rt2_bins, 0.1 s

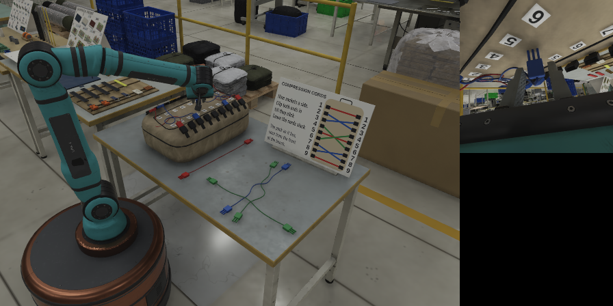R 562 154 190, 14 67 -73, -98 21 1, 34. Camera 107 -1217 884, 34 76 -56, 91 -41 0

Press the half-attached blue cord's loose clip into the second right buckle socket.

0 128 128 128 128 128 128 255
